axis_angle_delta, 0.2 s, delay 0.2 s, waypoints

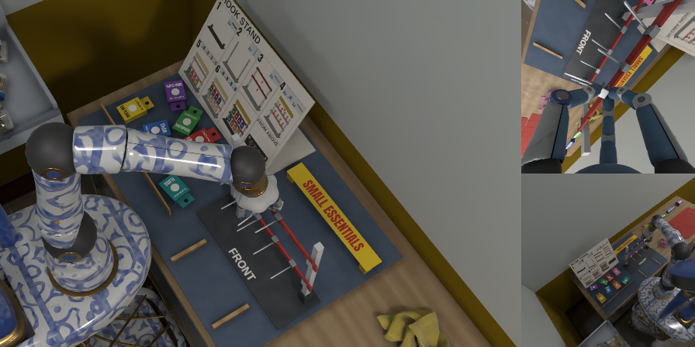R 433 -160 331, 25 7 -97, 96 9 26, 7, tips 0 -20 147, 7 4 146, -6 4 147. Base. Camera 10 -685 1674, 30 38 -87, 84 -54 5

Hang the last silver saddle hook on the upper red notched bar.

position: 1.5 -8.7 0.0; rotation: -0.07 -0.93 -0.37 13.7; gripper: 0.0; thumb: 0.0 0.5 -0.2; index: -0.5 -0.4 -0.3; middle: 0.5 -0.4 -0.3
base: 0.1 -0.1 0.0
